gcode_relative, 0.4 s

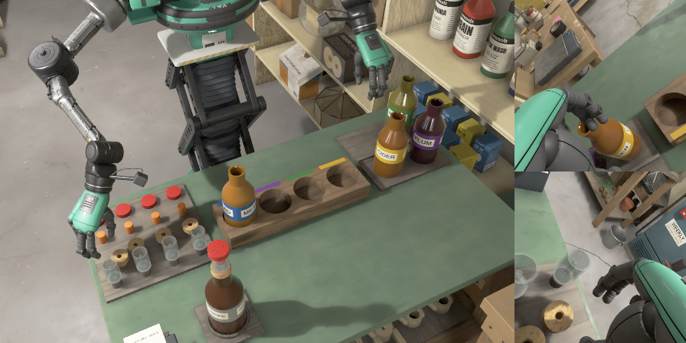R 551 -493 83, -1 -1 -100, 66 -75 0, 48, tips 15 15 124, 24 79 125, 6 78 125, -10 40 66, -22 39 60. L 503 236 255, 0 1 -100, -100 1 0, 52, tips 15 -13 124, 24 -81 126, 6 -80 126, -10 -41 66, -21 -39 60. Base. Camera 1367 -437 1043, -65 27 -71, 41 91 -3

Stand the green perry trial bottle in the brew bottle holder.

T1 G91 G1 X0.0 Y0.0 Z0.0 A0.0 B0.0 C0.0 S48.6
T2 G91 G1 X-21.8 Y92.8 Z-5.0 A-0.4 B-0.2 C4.8 S51.9
